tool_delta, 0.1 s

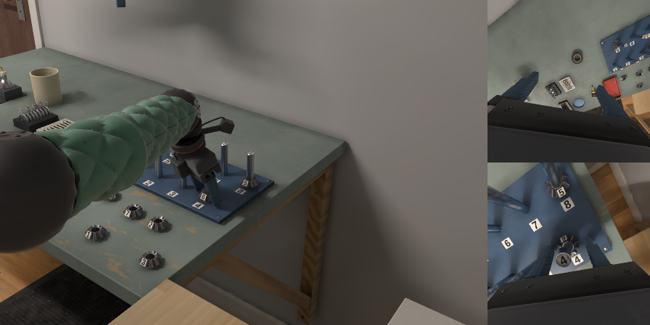R -61 597 948, 26 95 18, 59 0 -81, 60. L -296 281 1335, 0 100 0, 23 0 -97, 110. Camera 625, 1 48 88, 100 -3 0

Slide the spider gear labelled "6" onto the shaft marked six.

R500500503500500501463 L500500500500500500500
